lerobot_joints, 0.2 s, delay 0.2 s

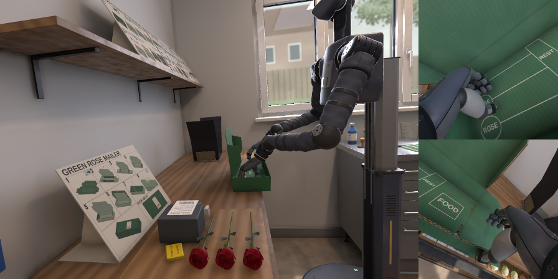R joints -12 45 -20 108 7 -42 43, 437 -311 50, 13 0 -99, 99 0 13, 70, tips 15 4 125, 21 89 125, 4 89 125, -12 90 121, -28 92 108. L joints 27 19 -66 87 0 -64 68, 493 32 17, -1 -5 -100, -100 1 1, 28, tips 15 -25 124, 21 -67 125, 4 -69 124, -13 -70 122, -27 -72 109. Torso joints 903. Base. Camera 498 1214 393, 15 -98 -13, -99 -14 -8
{"right_j1.pos": -12.1, "right_j2.pos": 44.7, "right_j3.pos": -19.9, "right_j4.pos": 108.1, "right_j5.pos": 6.9, "right_j6.pos": -41.8, "right_j7.pos": 42.8, "right_grip.pos": 73, "right_thumb_x.pos": 14.8, "right_thumb_y.pos": 3.8, "right_thumb_z.pos": 124.5, "right_index_x.pos": 20.8, "right_index_y.pos": 89.0, "right_index_z.pos": 125.5, "right_middle_x.pos": 4.4, "right_middle_y.pos": 89.0, "right_middle_z.pos": 125.0, "right_ring_x.pos": -12.2, "right_ring_y.pos": 90.4, "right_ring_z.pos": 121.3, "right_little_x.pos": -27.8, "right_little_y.pos": 92.2, "right_little_z.pos": 108.1, "left_j1.pos": 27.3, "left_j2.pos": 18.6, "left_j3.pos": -65.8, "left_j4.pos": 86.8, "left_j5.pos": 0.4, "left_j6.pos": -63.8, "left_j7.pos": 68.3, "left_grip.pos": 29, "left_thumb_x.pos": 15.2, "left_thumb_y.pos": -24.9, "left_thumb_z.pos": 124.2, "left_index_x.pos": 20.8, "left_index_y.pos": -66.5, "left_index_z.pos": 125.1, "left_middle_x.pos": 3.8, "left_middle_y.pos": -68.7, "left_middle_z.pos": 124.3, "left_ring_x.pos": -12.6, "left_ring_y.pos": -69.9, "left_ring_z.pos": 121.6, "left_little_x.pos": -27.4, "left_little_y.pos": -71.9, "left_little_z.pos": 109.4, "t1.pos": 902.9, "forward.pos": 0.0, "left.pos": 0.0, "turn_left.pos": 0.0}

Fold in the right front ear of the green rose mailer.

{"right_j1.pos": -3.3, "right_j2.pos": 38.9, "right_j3.pos": -23.8, "right_j4.pos": 103.9, "right_j5.pos": 6.4, "right_j6.pos": -46.2, "right_j7.pos": 40.2, "right_grip.pos": 73, "right_thumb_x.pos": 15.4, "right_thumb_y.pos": 4.6, "right_thumb_z.pos": 124.4, "right_index_x.pos": 20.8, "right_index_y.pos": 89.1, "right_index_z.pos": 125.4, "right_middle_x.pos": 4.4, "right_middle_y.pos": 89.2, "right_middle_z.pos": 125.0, "right_ring_x.pos": -12.2, "right_ring_y.pos": 90.2, "right_ring_z.pos": 121.3, "right_little_x.pos": -27.8, "right_little_y.pos": 92.0, "right_little_z.pos": 108.1, "left_j1.pos": 27.1, "left_j2.pos": 18.1, "left_j3.pos": -65.9, "left_j4.pos": 85.0, "left_j5.pos": 1.4, "left_j6.pos": -63.1, "left_j7.pos": 68.1, "left_grip.pos": 39, "left_thumb_x.pos": 14.2, "left_thumb_y.pos": -21.3, "left_thumb_z.pos": 125.1, "left_index_x.pos": 21.0, "left_index_y.pos": -75.0, "left_index_z.pos": 126.2, "left_middle_x.pos": 4.6, "left_middle_y.pos": -72.0, "left_middle_z.pos": 127.0, "left_ring_x.pos": -12.6, "left_ring_y.pos": -70.0, "left_ring_z.pos": 121.7, "left_little_x.pos": -27.2, "left_little_y.pos": -71.7, "left_little_z.pos": 109.5, "t1.pos": 902.1, "forward.pos": 0.0, "left.pos": 0.0, "turn_left.pos": 0.0}
